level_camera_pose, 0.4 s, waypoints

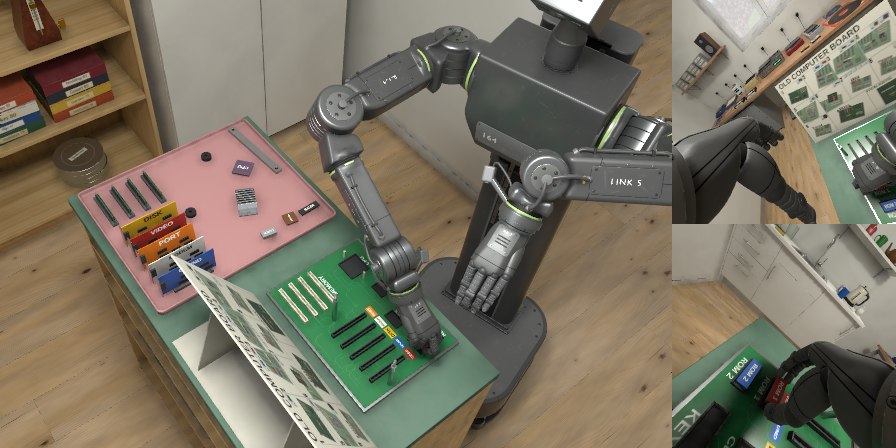R 219 1163 652, 0 100 1, 62 1 -79, 34, tips 13 15 104, 20 62 106, 5 61 105, -8 35 51, -18 34 46. L 265 872 596, 0 100 0, 61 0 79, 81, tips 13 10 103, 18 -89 104, 3 -90 105, -11 -90 102, -24 -88 86. Base. Camera 1202, 3 78 63, 100 -4 0
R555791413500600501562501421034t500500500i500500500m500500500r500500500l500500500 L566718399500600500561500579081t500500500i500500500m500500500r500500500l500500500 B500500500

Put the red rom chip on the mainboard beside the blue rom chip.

R554792413502600500563499422019t500506499i500497500m500497499
